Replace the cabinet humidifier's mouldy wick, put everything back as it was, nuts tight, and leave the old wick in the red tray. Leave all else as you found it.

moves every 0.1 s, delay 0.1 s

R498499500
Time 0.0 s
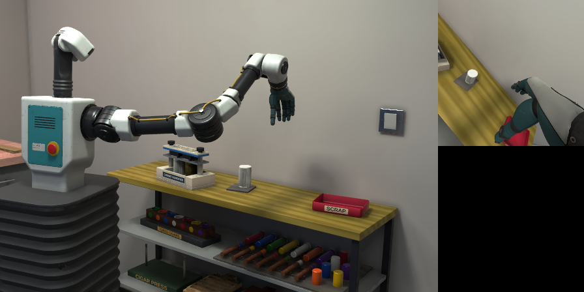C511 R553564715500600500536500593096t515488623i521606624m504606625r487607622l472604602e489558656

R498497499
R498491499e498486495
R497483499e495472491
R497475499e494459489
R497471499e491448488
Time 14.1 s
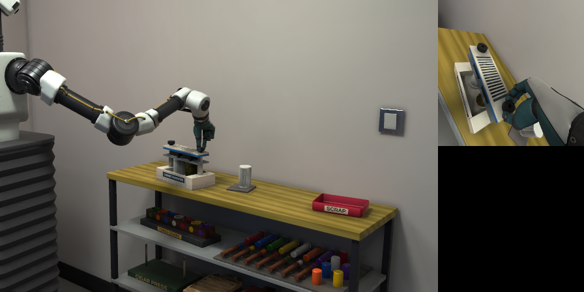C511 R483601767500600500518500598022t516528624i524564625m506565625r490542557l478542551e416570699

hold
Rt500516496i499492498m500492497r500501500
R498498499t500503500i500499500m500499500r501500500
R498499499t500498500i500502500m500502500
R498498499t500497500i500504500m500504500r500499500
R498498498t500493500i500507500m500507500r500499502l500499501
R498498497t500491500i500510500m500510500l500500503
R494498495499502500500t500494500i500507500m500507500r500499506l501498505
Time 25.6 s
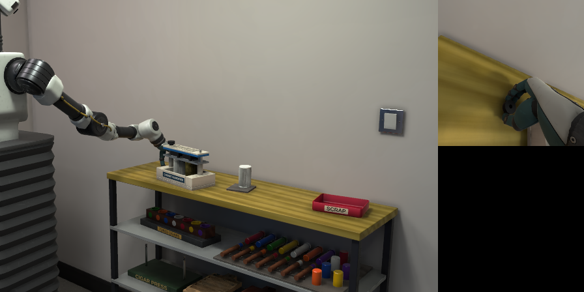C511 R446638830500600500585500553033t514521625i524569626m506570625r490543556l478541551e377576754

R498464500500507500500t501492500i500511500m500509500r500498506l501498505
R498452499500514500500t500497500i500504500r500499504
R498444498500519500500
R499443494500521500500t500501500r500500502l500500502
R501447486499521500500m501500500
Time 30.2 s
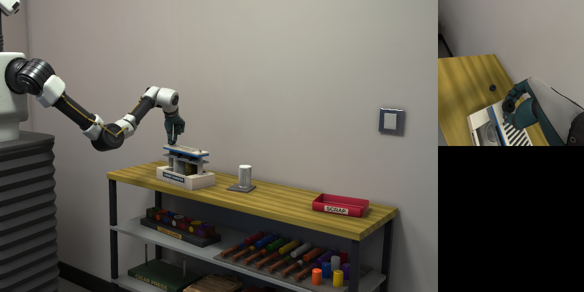C511 R450601802501600500517500599022t514528624i525564626m506565625r490542556l478542551e397584726

R498499498t501500500i499500500m500499500l500499501
Rt501498500i500502500m500502500
R498498498t501496500i500504500m500504500
R498498498t501490499i500510499m500509499r500498502l501500502
R495498497500502500500t501492500i500511499m500510499r500497504l500500503
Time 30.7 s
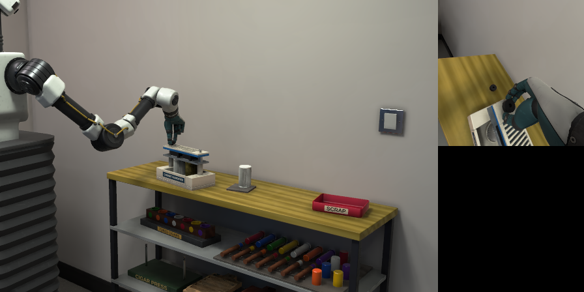C511 R450601802500600500517500599033t514523624i524570626m506571626r490542557l478541552e397584726

R484498493500506500500i500507499m500507499r500499506l500499503
R472498488500511500500i500501500m500501500r500500504l501499505
R473498482500514500500r500500503l501499504
R483498476500515500500t500501500m500494500r500500502l501499504
R501498474499515500500m499492499r500500502l500500502
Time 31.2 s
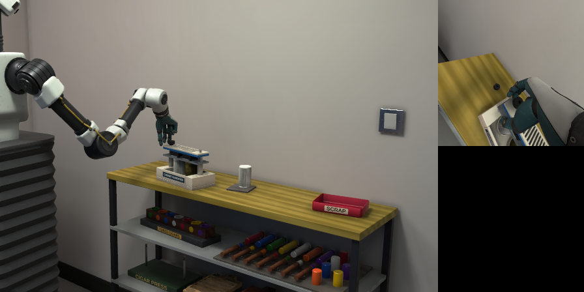C511 R441601796500600501533499594047t515517624i524576625m508582626r490540563l479539558e391592720

R517499476499516500500m498491499r500500502
R528499486499517500500m498493499r500500502l500500501
R530502500499517501500m498500500r500500502
R519499517500516500500m499502500
R506499529500516500500i500505500m500503500
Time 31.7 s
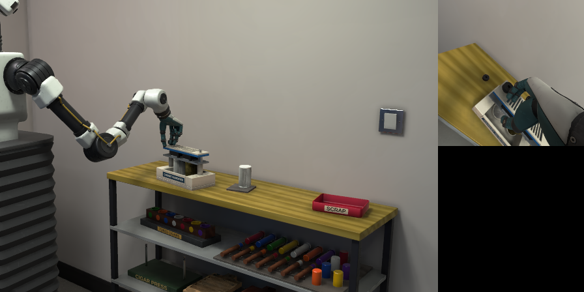C511 R451601791500600500556500583038t515518624i523571625m506572625r490540566l479539560e393591719

R488498534500515500500i500506501m500503501
R474497533500515500500i501508501
R463498523500514500500
R465498507499515499500i502499500
R474499489499514500500i501498500m501494499
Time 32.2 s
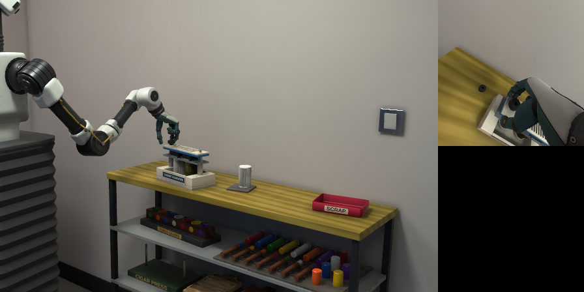C511 R442600803501600500575499566047t515518624i524578626m506582626r490540566l479539560e378592735

R486499476500515500500i500497500m500491498
R502499471500516500500m500492498
R516498473499516500500m498494499
R524500485499516501500
R525500501499516501500m499502501
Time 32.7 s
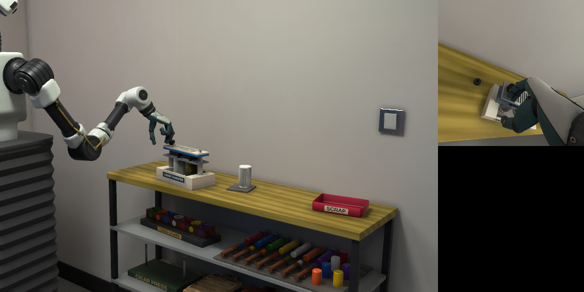C511 R442600793500600500589499546038t515518624i523571625m507572625r490540566l479539560e377595731

R519499519500516500500i500505500m499503500
R509499533500515500500i501507500m500503500
R494498538500515500500i502507500
R481498538500515500500i502503500
R474498524500515500500i502500500
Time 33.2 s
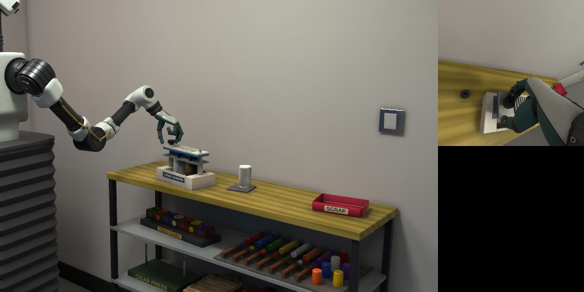C511 R446600805500600500598500520046t515518624i524578625m506581626r490540566l479539560e375586745

R471498511500514500500i500498500m500494500
R480498510500515500500i500497500m499493499
R494498516500516500500m498494499
R519498513500515500500m499497500
R536498500500515500500m500500501
